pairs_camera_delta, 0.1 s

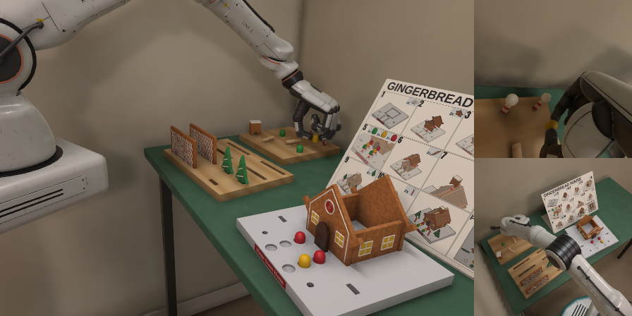R 241 -51 1105, 0 93 37, 98 8 -19, 5, tips 24 46 154, 25 82 157, 9 62 99, -14 58 88, -31 57 79. Base. Camera 1181, 3 -93 -37

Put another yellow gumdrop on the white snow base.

position x=-19 y=-3 z=-43 rotation rx=+0.0 ry=+4.6 rz=+2.2 grip=-4 thumb thumb_x=+0 thumb_y=+2 thumb_z=-1 index index_x=+0 index_y=-1 index_z=-1 middle middle_x=+0 middle_y=+0 middle_z=+0 ring ring_x=+0 ring_y=+0 ring_z=+1 little little_x=+0 little_y=+0 little_z=+0 | base forward=+0 left=+0 turn_left=+0.0
